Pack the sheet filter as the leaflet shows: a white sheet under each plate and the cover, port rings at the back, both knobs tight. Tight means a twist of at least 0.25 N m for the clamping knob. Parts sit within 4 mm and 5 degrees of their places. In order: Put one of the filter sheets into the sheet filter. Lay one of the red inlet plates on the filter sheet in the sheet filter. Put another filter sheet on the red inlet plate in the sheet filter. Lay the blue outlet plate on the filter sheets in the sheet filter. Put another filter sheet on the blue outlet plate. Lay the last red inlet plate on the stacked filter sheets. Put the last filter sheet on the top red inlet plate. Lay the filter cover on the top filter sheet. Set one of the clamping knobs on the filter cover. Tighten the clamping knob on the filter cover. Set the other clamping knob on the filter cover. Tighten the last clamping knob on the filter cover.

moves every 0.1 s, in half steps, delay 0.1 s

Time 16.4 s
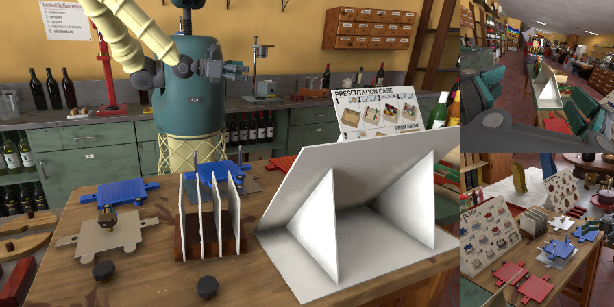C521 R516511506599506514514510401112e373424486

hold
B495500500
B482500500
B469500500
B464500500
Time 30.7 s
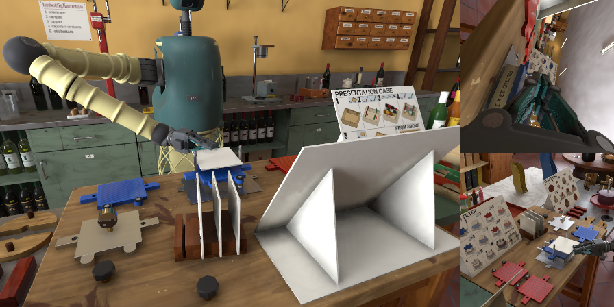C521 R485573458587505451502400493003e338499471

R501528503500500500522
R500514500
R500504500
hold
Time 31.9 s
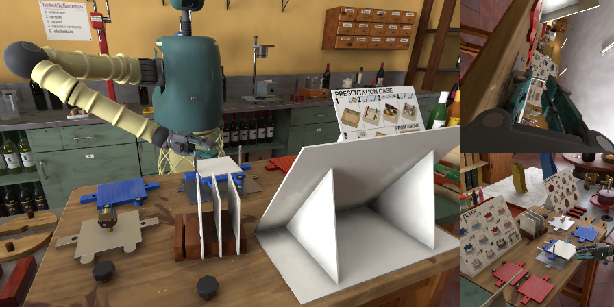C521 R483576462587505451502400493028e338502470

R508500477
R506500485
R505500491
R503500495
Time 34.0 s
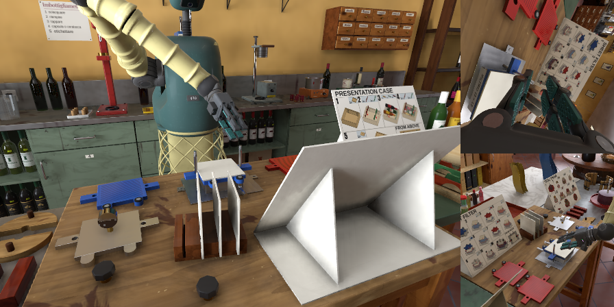C521 R508554453542555428530416454028e389449477

R534478509534514513500e537456533
R534486513537510511503
R534500513537510511500
R535514511536508510503
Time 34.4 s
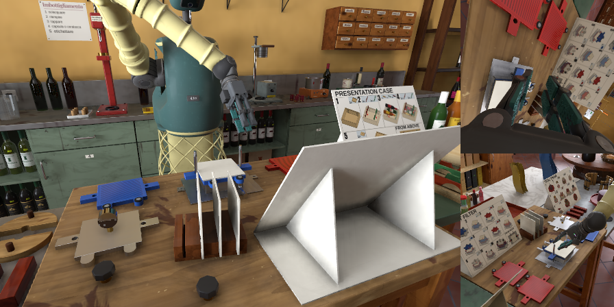C521 R515550455530575441531434431031e398439483

R537532511536504510500
R537548511537504511503
R538558509537504511500
R541562508537502511504
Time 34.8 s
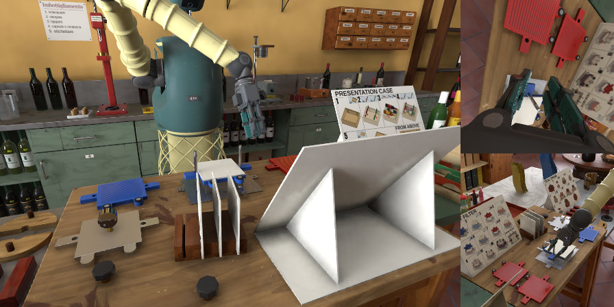C521 R523558457521590463532458415035e406445480

R540564510537500511500
R538562509536502510500
R537558508534502509500
R534550509529500509503
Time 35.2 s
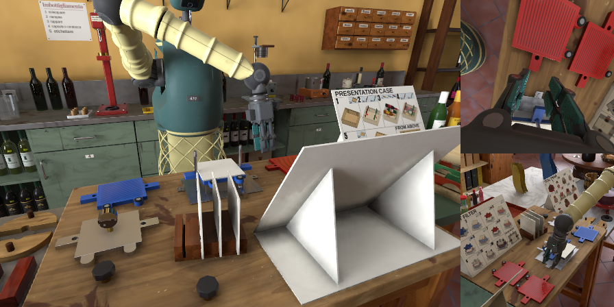C521 R532572459513599489533485407039e414462471

R522534505520500506500
R514520503512502502500
R505508503
hold
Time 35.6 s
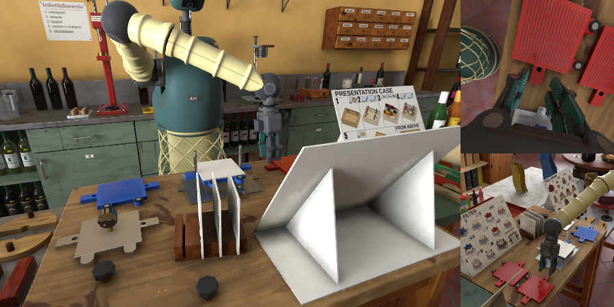C521 R536578460510599503533500406042e420475466

R500500500
hold
R500502500
R500512500
R502524501
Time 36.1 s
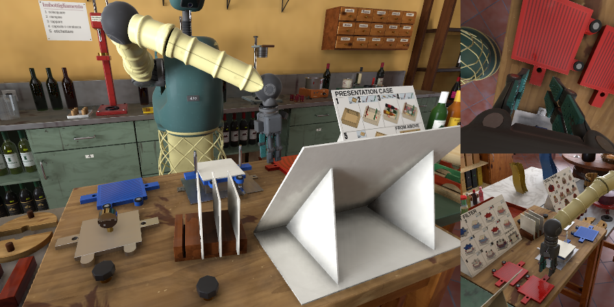C521 R537579460510599503533500405042e420476466

R502532501
R502534501
R501530503
R501522503
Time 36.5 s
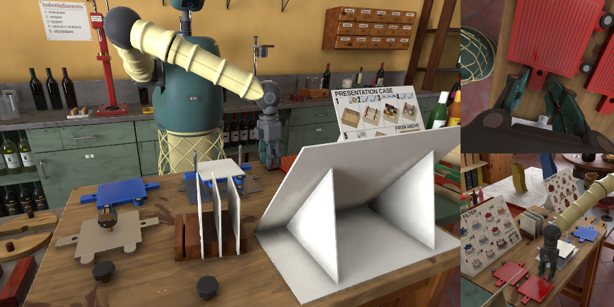C521 R537586460510599503533500405042e421479465

R502510501
hold
hold
R499500502500500500460
R499500502500500500460
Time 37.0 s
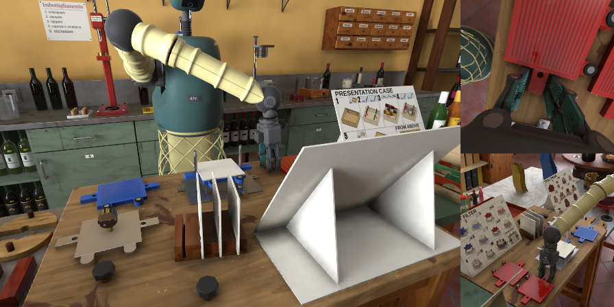C521 R537588460510599503533500405042e422481465

R500500500500500500460
R500500500500500500472
hold
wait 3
R498478499
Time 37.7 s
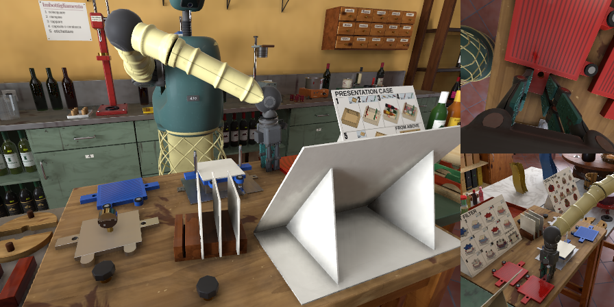C521 R537588460510599503533500406028e422481465

R495454497
R481430490
R462420482
R450416474
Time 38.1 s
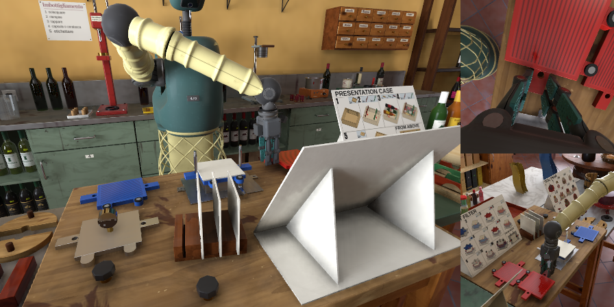C521 R535580459510600503533499406028e418476466

R443416470
R442418469
R438424467
R431432464
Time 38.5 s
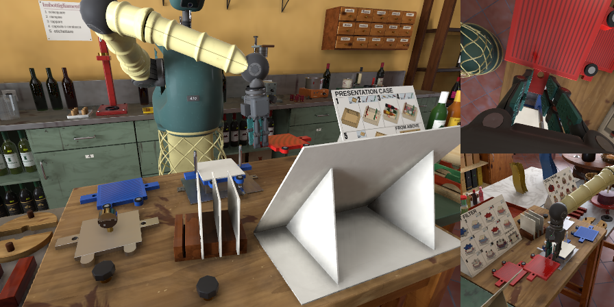C521 R523562453510599503533499406028e404468467

R426442461
R419458457
R412474456
R410492453
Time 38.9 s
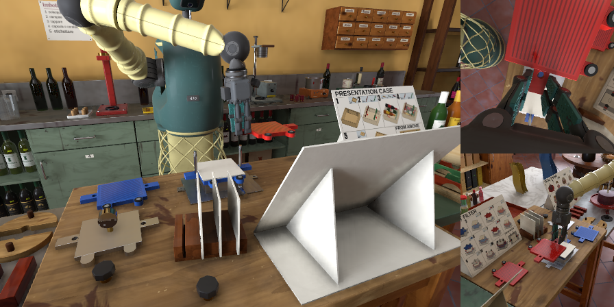C521 R507549445510599503533499406028e387464469

R410506453e425508506
R411518455
R412522456
R418522459
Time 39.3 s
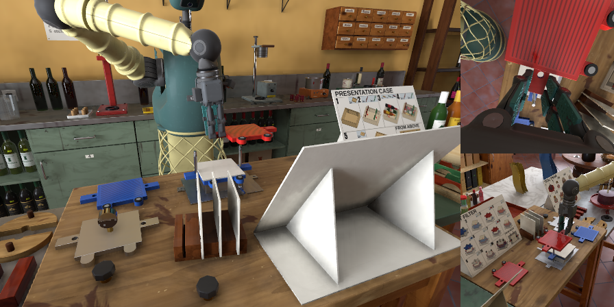C521 R487550435510599503533499406028e370465470

R427520462
R447516472
R468510483
R486504493
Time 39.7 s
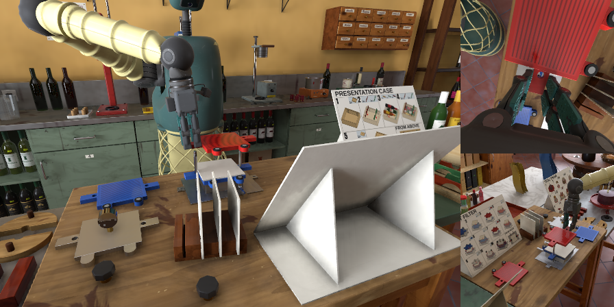C521 R471555427510599503533500406028e358470471

hold
hold
hold
hold
R499502502501500498500
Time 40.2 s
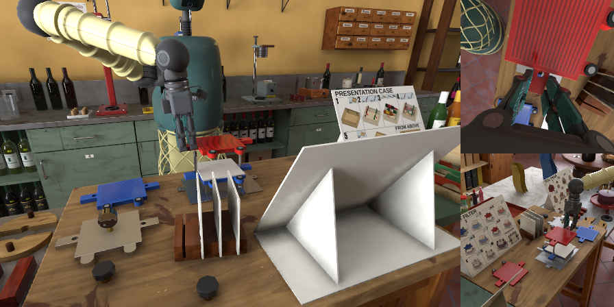C521 R469556426509600503533500406028e357470472

R499508502
R502514501
R502516501
R502512501
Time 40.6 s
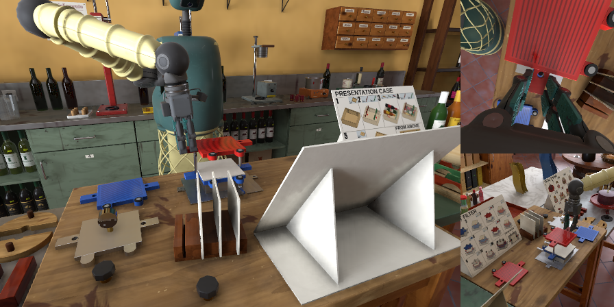C521 R469558426510599503533500405028e357471471

hold
R499498502
hold
hold
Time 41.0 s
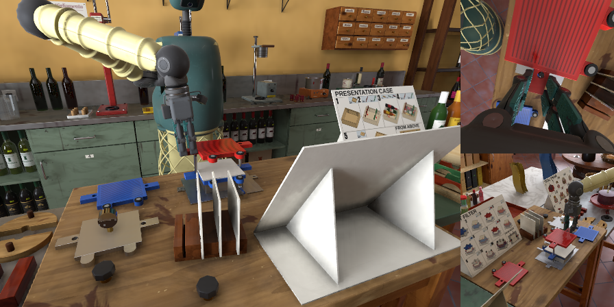C521 R469559426510599503533500405028e357472471

hold
R500518500
R500540500
R502556501
R502560501
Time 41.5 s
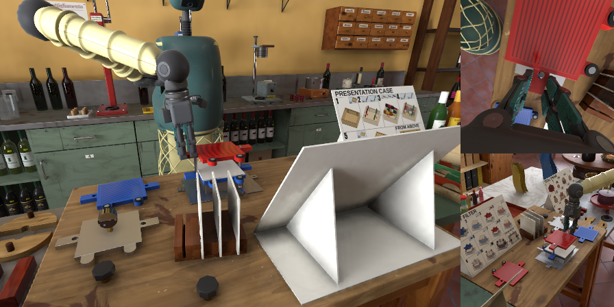C521 R469563426510599503533500406027e357474470

R502544501501498498500
R499526502
R499512502
hold
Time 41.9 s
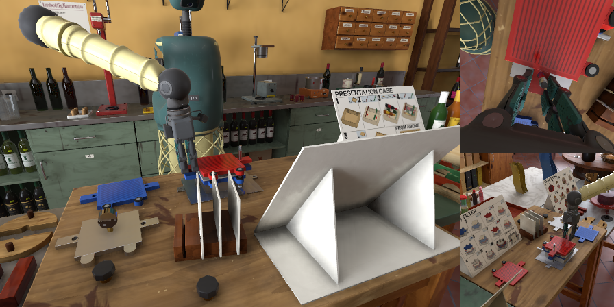C521 R469573426510599504533500406028e358478468

hold
hold
hold
R500500500500500500514
hold
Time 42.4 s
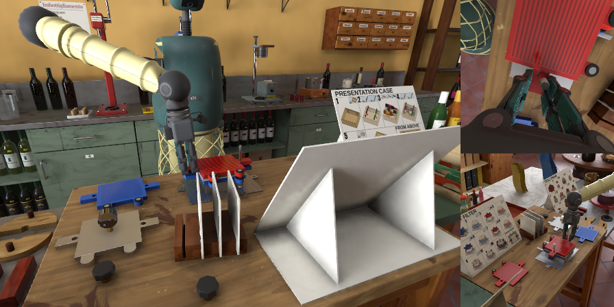C521 R469574426510599504533500406028e358478468

hold
hold
hold
hold
R496480500
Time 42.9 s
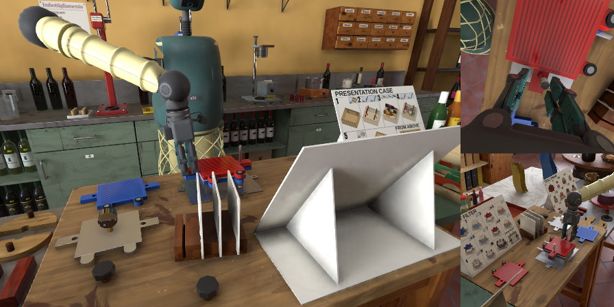C521 R469574426510599504533500406042e358479468

R487458495
R478432491498502499500
R473418488498506499500
R474418480497516494500
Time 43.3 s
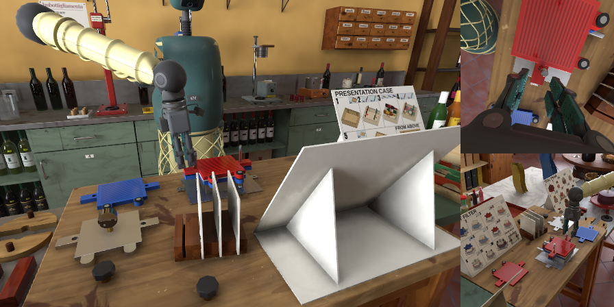C521 R466566425510599503533499406042e355475470

R481434472496526491500
R487456468494532490500
R491472470492534489500
R494480472492534489500
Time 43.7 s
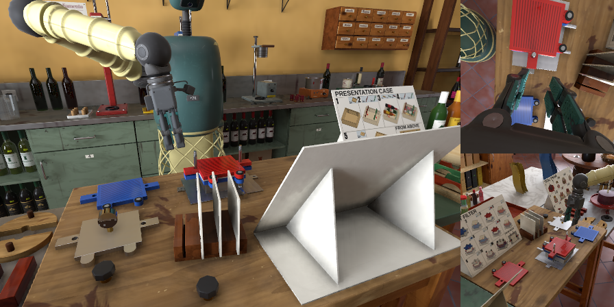C521 R462551419516599497516495401042e348470475

R494480472493534487500
R494480472491534486500
R493480471490534488500
R493480474492534489500
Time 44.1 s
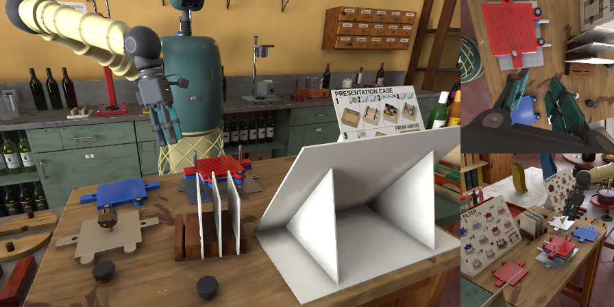C521 R460547413523596487489489401042e344467478

R494480472493534487500
R495482470493534487500
R496484469492534489500
R501484469490532488500
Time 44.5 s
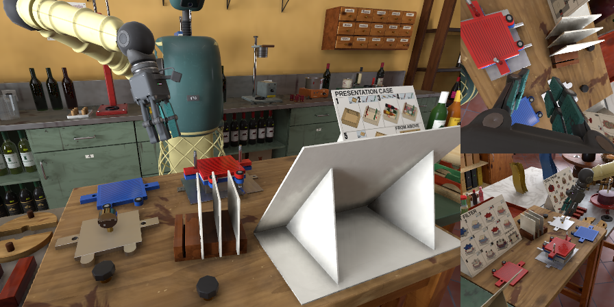C521 R458543407527593475463486408042e342465481

R505484469490532488500
R506488467492534489500
R510490464492534489497
R515494463490534488497
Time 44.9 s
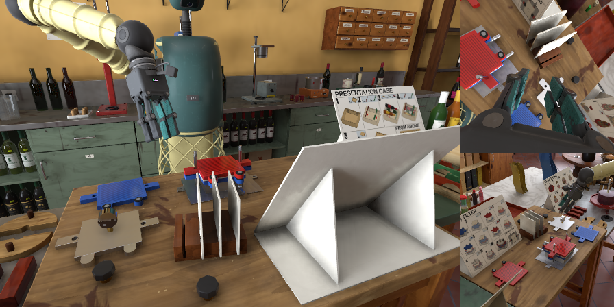C521 R459540399527589463440486421042e343461482

R518496462491534486500
R523498460493534487500
R529502459492534489500
R538506454492534489500
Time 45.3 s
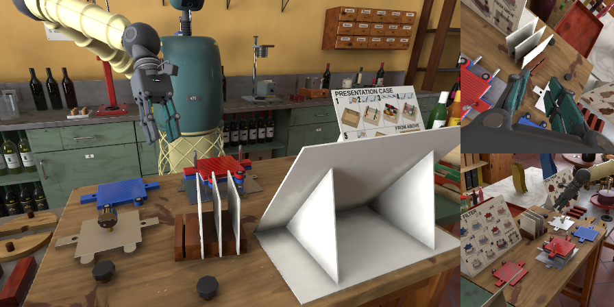C521 R462539391524584452421489440039e351458480

R541510452490534488496
R548516448490534488500
R556518446492534489500
R559520448492530489500
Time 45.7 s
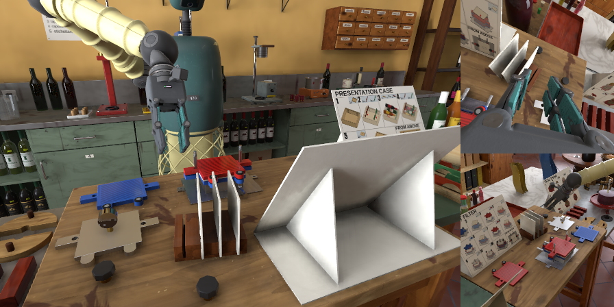C521 R471541380518579442407494463035e365457476

R556520455491528491497
R540516467494520495500
R525510479496512495500
R512504490496506498500
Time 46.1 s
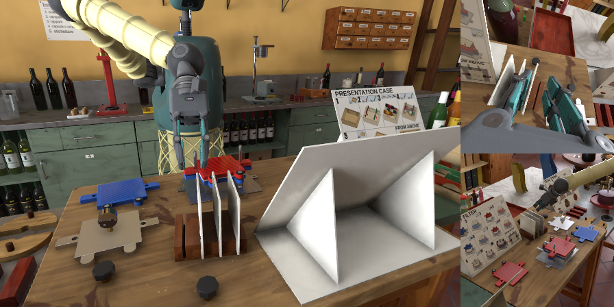C521 R482545370511576436402499482032e383460471

R504500497498502499500
hold
hold
R502514496500500500490
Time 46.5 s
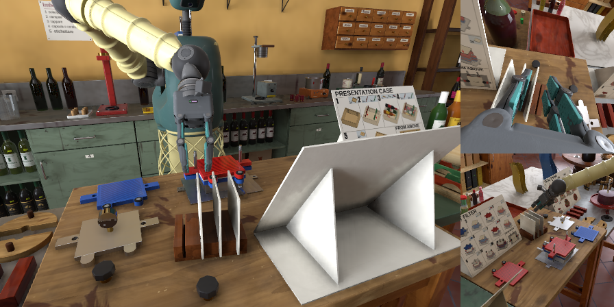C521 R484546368510575434401500485032e385461470

R503526490
R505534487
R503534486
R504530488
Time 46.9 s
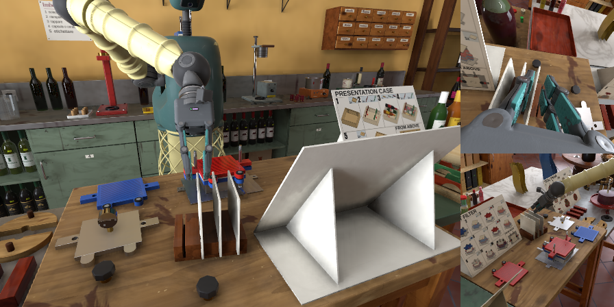C521 R484550367510575435401500485022e386464469

R504522493
R504512497
hold
hold
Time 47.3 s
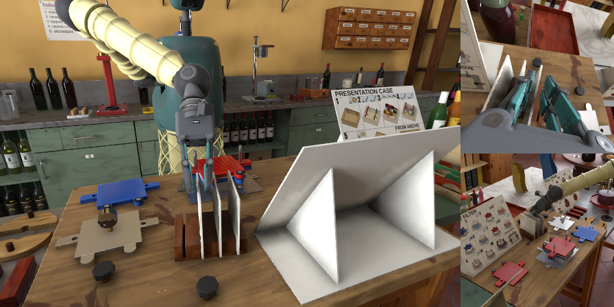C521 R485556365510575435401500485022e388467467

R500500500500498500478
R500500500
hold
hold
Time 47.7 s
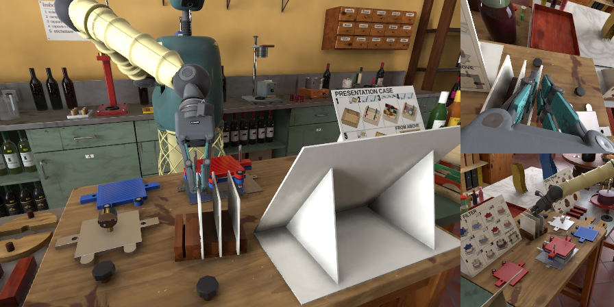C521 R485556364510575435401500484003e388467467

hold
hold
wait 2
R502476501
R501450503
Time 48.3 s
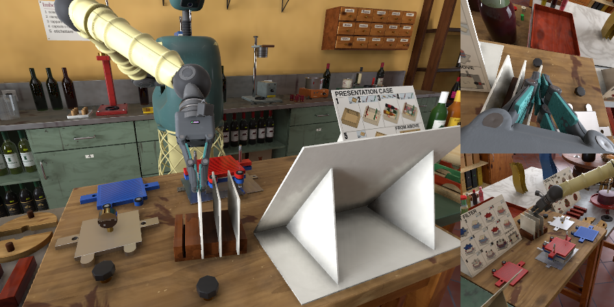C521 R485555365510575435401500484003e388467467

R497424514
R494408529
R493402544499500502500
R490402553499498502500
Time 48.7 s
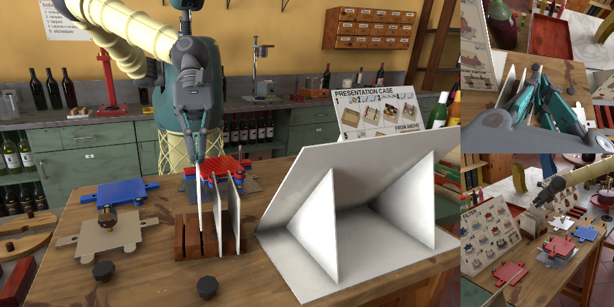C521 R484538369511575434401500484003e385460471

R481410562494492503500
R472420567487484507500
R465440567483476511500
R464456565481472515500
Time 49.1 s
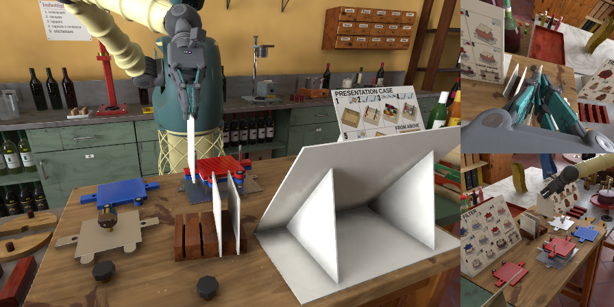C521 R479519383514570430403495476003e374446480

R464468560479472514500
R463472557480472512500
R464476556480470512500
R464476556479470514500
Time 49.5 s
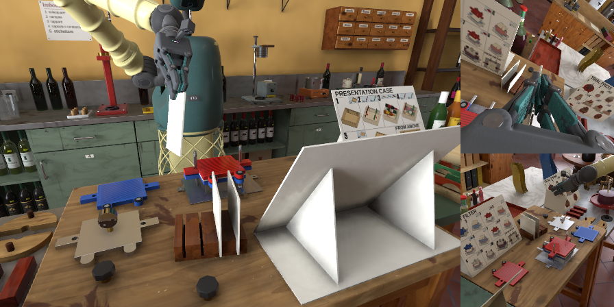C521 R471512396523560423412480458003e359439490

R467478555479472514500
R468480556479472514500
R473484556477472513500
R477488553477472513500
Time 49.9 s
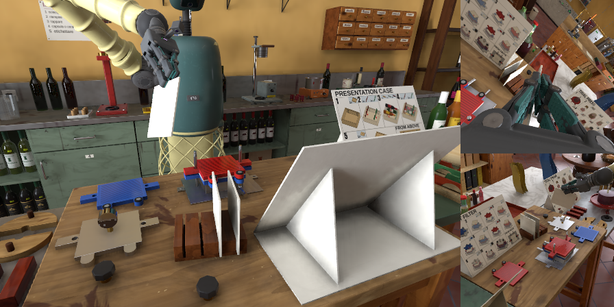C521 R464507408534550420425463445003e343438498

R482496552477472513500
R486504552477472513500
R492510550476472512500
R496514550476472512500
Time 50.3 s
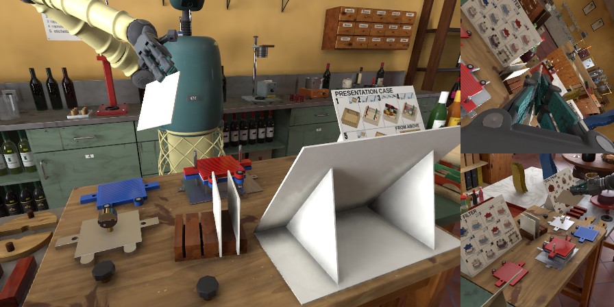C521 R460507419546539421442446439003e329442504

R503522549476474512500
R509532548473476513500
R517542545473476513500
R521548545471474512500
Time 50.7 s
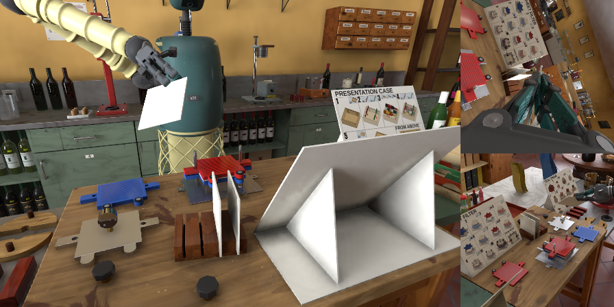C521 R461513430557529423460429443003e321451504

R529558544472476510500
R534568543472476510500
R539574541471476512500
R541574542469476511500
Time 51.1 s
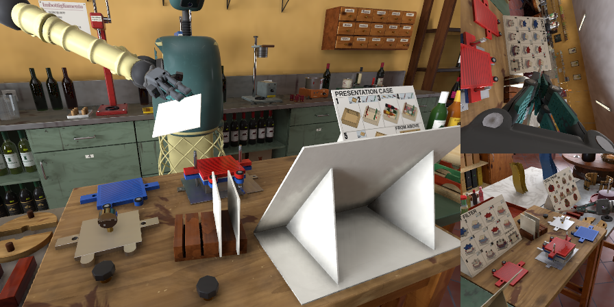C521 R467526439568520430476415454003e319463496

R541574542470476509500
R539574541470478509500
R539576541471478512500
R539576541472478510500
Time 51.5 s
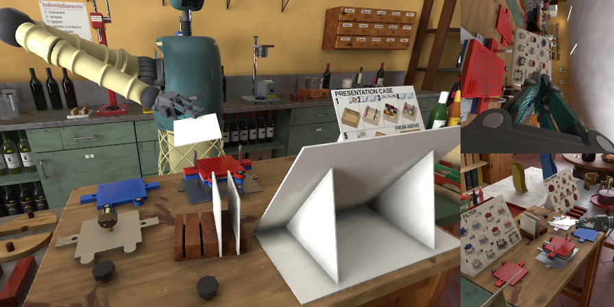C521 R476543448578510438490405472003e325477485

R538570540472478510500
R531562535475480509500
R523546526483486507500
R516530517489490503500
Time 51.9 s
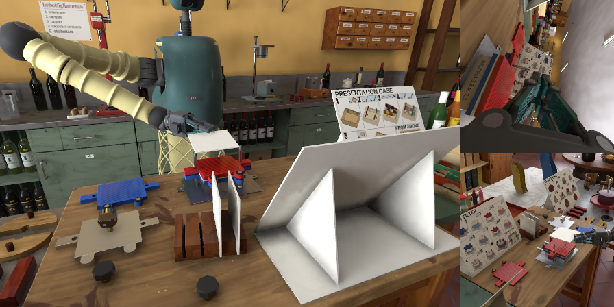C521 R484557456586506449500401490003e333488476

R509514509
R504504502499498502500
hold
hold
